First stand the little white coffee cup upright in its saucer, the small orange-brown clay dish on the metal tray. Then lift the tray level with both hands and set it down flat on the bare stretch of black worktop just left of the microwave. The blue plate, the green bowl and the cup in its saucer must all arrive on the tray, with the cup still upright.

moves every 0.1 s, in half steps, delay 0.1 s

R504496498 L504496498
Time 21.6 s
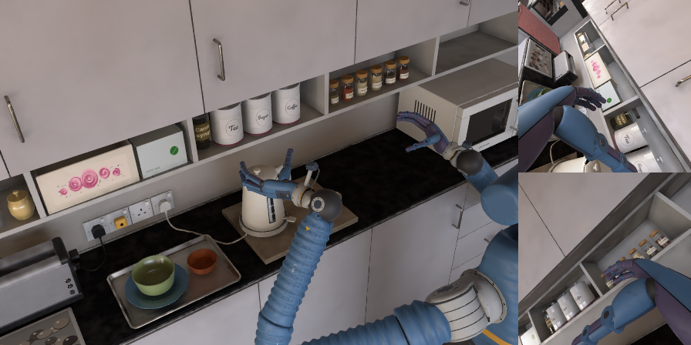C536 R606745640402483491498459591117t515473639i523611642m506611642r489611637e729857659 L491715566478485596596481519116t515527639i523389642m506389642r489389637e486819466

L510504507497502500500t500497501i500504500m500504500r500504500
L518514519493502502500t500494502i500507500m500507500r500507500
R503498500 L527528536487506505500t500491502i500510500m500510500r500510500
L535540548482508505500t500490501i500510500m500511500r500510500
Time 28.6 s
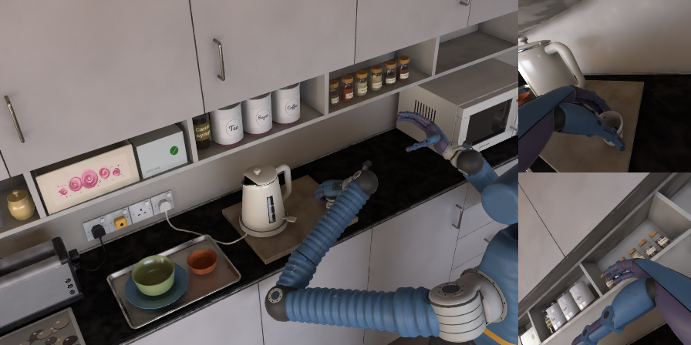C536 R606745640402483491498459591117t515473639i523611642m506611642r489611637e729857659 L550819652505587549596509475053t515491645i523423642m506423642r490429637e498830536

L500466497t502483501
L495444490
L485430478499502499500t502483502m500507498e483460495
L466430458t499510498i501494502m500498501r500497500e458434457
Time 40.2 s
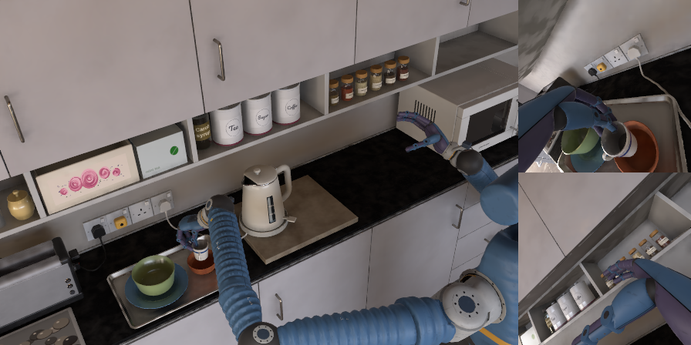C536 R606745640402483491498459591117t515473639i523611642m506611642r489611637e729857659 L426810587490599509595512470000t516462644i524450643m507448642r490456637e485774454

hold
hold
hold
L504494501
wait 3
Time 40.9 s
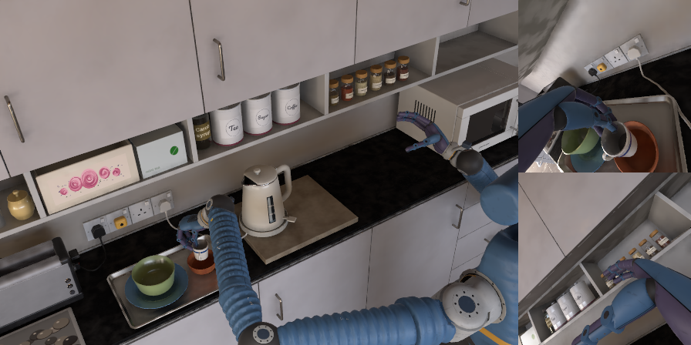C536 R606745640402483491498459591117t515473639i523611642m506611642r489611637e729857659 L426810587490599509595512470000t516462644i524450643m507448642r490456637e485774455

L503510500501500499500
L501524501r500500501
L500532500501500499500
L501528499503502497500
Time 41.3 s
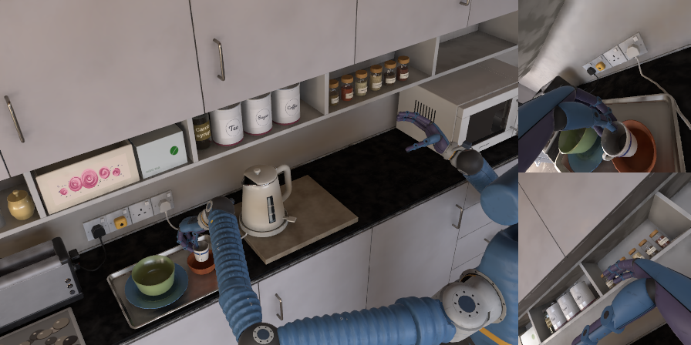C536 R606745640402483491498459591117t515473639i523611642m506611642r489611637e729857659 L426813587491599510595512470000t516462644i524450643m507448642r490456637e485775455

L504524498t506470493r500501499
L504520498503500500500e500502500
L503514500503500500500e499500504
L503508500e499500504
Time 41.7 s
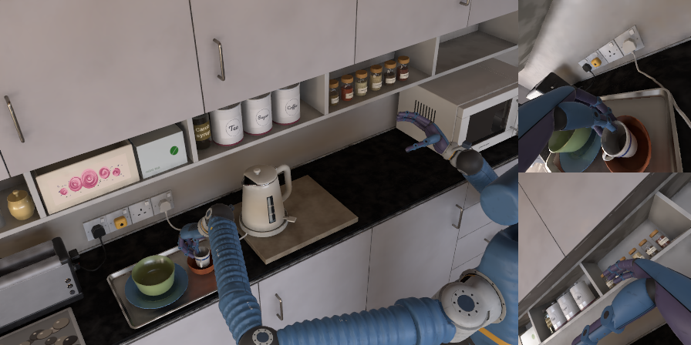C536 R606745640402483491498459591117t515473639i523611642m506611642r489611637e729857659 L426819587492599511595511470000t516462644i524450643m507448642r490456637e485776454

Le498502509
L503496500
hold
hold
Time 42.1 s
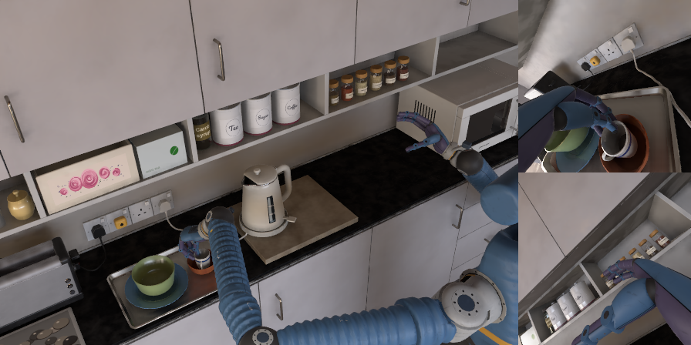C536 R606745640402483491498459591117t515473639i523611642m506611642r489611637e729857659 L426821587492599512595511470000t516462644i524450643m507448642r490456637e485776453

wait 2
L503496500t504477496i497514493m499508496
Lt501492499i499505498m500503499
Lt500501500i500499500m500499500r500499500
hold
Li499499500m500499500r500498500
Lt500500501m500499500r500498500
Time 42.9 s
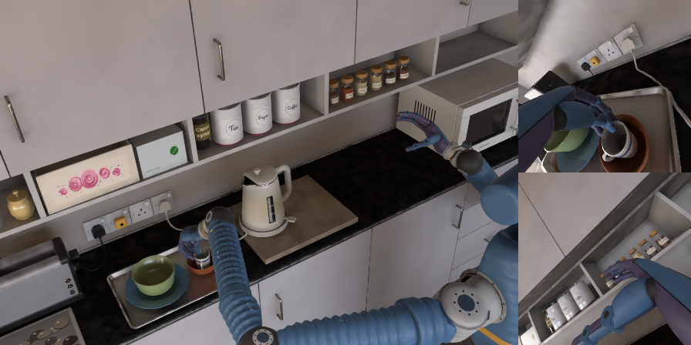C536 R606745640402483491498459591117t515473639i523611642m506611642r489611637e729857659 L426821587492599512595511470002t516464644i524448643m507447642r490456637e485776453

Lt500502501i500497500m500497500r500497500
Lt500509501i500494499m500494500r500491500
Lt500514500i500491499m500491500r500487500
Lm500492500r500487500
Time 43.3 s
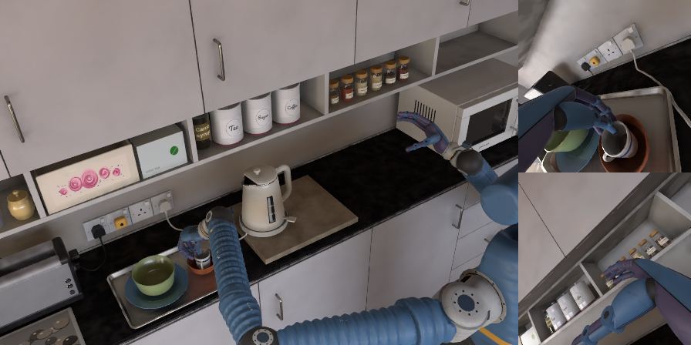C536 R606745640402483491498459591117t515473639i523611642m506611642r489611637e729857659 L426821587493599512595511470012t516470645i523444643m507442642r490449637e485776453

Lt499507500m499496500r500491500
hold
Lm500502500
Lm500502500
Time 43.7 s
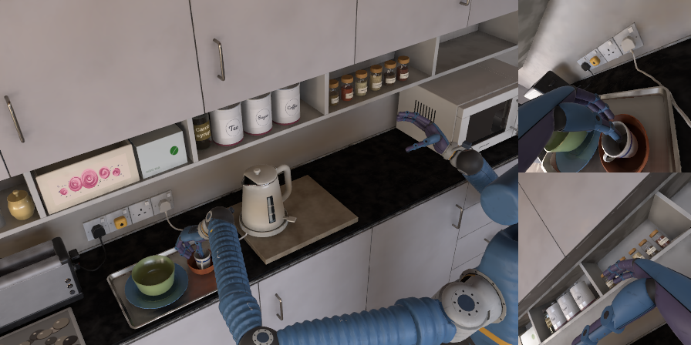C536 R606745640402483491498459591117t515473639i523611642m506611642r489611637e729857659 L426821587493599512595511470027t515479645i523438642m506437642r490438637e485776453

hold
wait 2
L503490500
L503484500
L503476500
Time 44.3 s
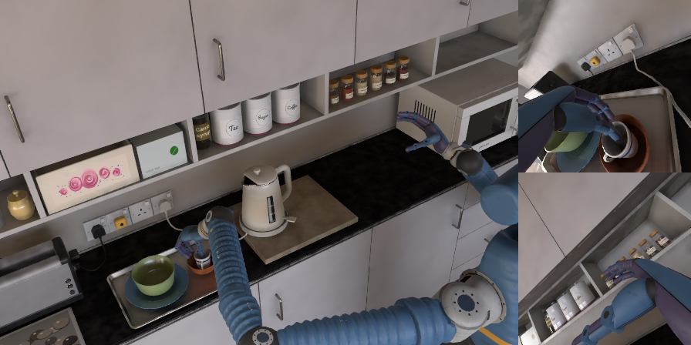C536 R606745640402483491498459591117t515473639i523611642m506611642r489611637e729857659 L426821587493599512595511470026t515479645i523438642m506438642r490438637e485776453

L503470497
L503462497
L503458497500498500500t500502500i500498500m500498500r500498500
L510462492504492501500t500506500i500494500m500494500r500494500
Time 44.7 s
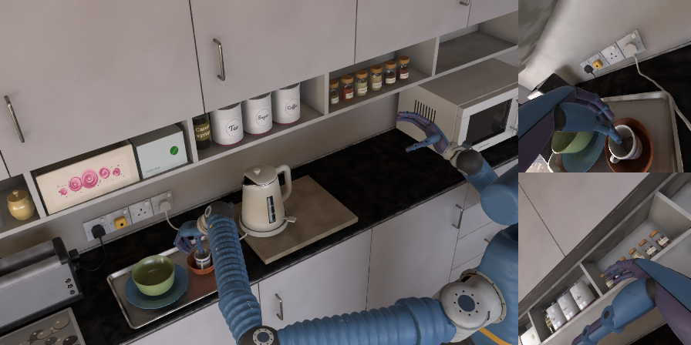C536 R606745640402483491498459591117t515473639i523611642m506611642r489611637e729857659 L426815587493599512595511470026t515479645i523438642m506438642r490437637e485776453

L519470482510486504500t500509500i500491500m500491500r500491500
L532482465516478504500t500511499i500490500m500490500r500489500
L545494454519474503500t500511499i500489500m500489500r500489500
L551506447520472505500t500511498i500489500m500489500r500489500
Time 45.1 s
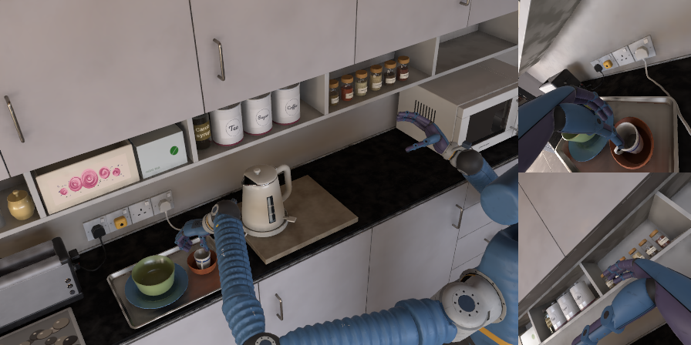C536 R606745640402483491498459591117t515473639i523611642m506611642r489611637e729857659 L431810581488597521598515485051t515491644i523426642m506426642r490425637e487778446

L556514445519472506500t500510499i500490500m500490500r500491500
L554522444519472506500t500507499
L554526447520472505500
L548526454519474503500
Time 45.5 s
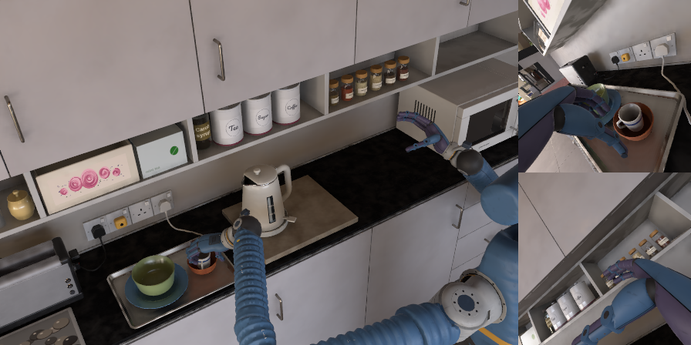C536 R606745640402483491498459591117t515473639i523611642m506611642r489611637e729857659 L441815571478592531598520508070t515501643i523416642m506416642r490416637e491785433

L538526464516478504500
L523522478513482504500
L514520488509484502500
L507520495506490500500
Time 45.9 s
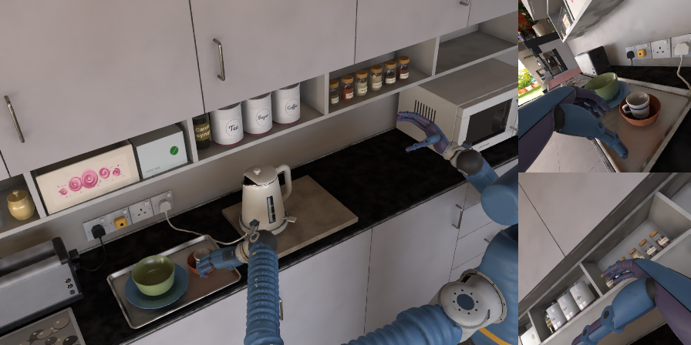C536 R606745640402483491498459591117t515473639i523611642m506611642r489611637e729857659 L446820566471589537595521523071t515502643i523416642m506416642r490416637e494787429

L506520500503496500500
L503512500
L501502499
L501496499
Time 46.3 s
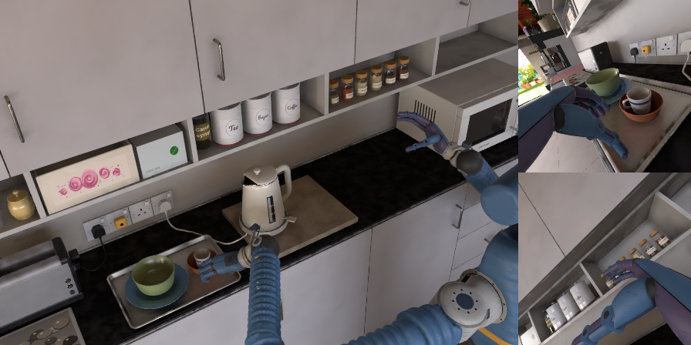C536 R606745640402483491498459591117t515473639i523611642m506611642r489611637e729857659 L446824566470588537594521526071t515502643i523416642m506416642r490416637e494787428

hold
hold
R488502495506498497500t500503501i500497500m500497500r500497500 L503510500
R471510490511494494500t500506502i500493500m500493500r500493500 L507526498
R454516482516490488500t500509502i500490500m500490500r500490500e498480511 L518526492
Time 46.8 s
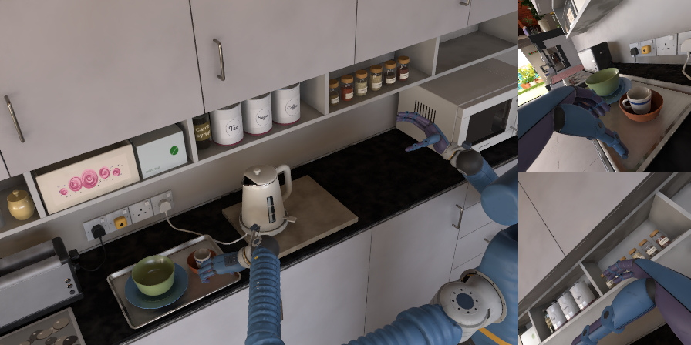C536 R605745640402484490498458591117t515474639i523610642m506610642r489611637e729856659 L446824566470588537594521526071t515502643i523416642m506416642r490416637e494788428

R441522476522488485500t500510501i500490500m500489500r500489500e498468520 L533514484
R432524468526486483500t500509503i500490500m500489500r500489500e494458524 L540502474
R428530464529484480500t500508502i500489500m500489500r500489500e488454527 L544502467
R426530459530484479500t500511500i500489500m500489500r500490500e484444529 L542500463t495509497
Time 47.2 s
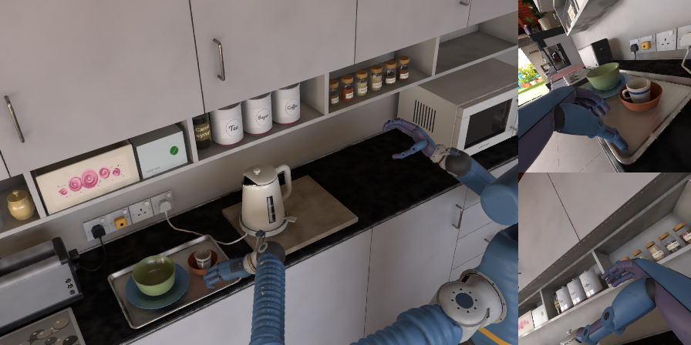C536 R590751633402498479484444581095t515486642i523596642m506595642r490596637e727848664 L452828562470588538594521527063t519494645i523416642m506416642r490416637e496789424

R425532458530484479500t500513500i500489500m500489500r500490500e479438532 L542500463t494510497e518520468
R427530458529484480500t500504499i500489500m500489500r500489500e476432532 L539500463t493512496
R433530460528484482500t500503500i500489500m500490500r500489500e474432531 L537500469t493513496
R443524464525486485500t500504498i500489500m500490500r500489500e474434525 L530500473t493514495
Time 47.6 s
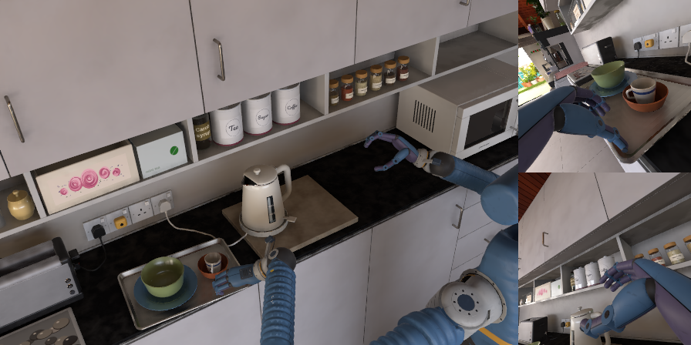C536 R574760624406517470467432566072t515494645i523581642m506581642r490582637e722835670 L459829555470588538594521527064t518495644i523416642m506416642r490416637e500793417

R452520470521488486500t500507499i500489500m500489500r500489500 L525500479t492515495
R462514476516492488500t500506501i500489500m500489500r500489500 L518498486t491514495
R472512480512494490500t500507501i500495500m500495500r500495500 Lt492513495
R487506488t500510501i500495500m500495500r500495500 Lt493512495
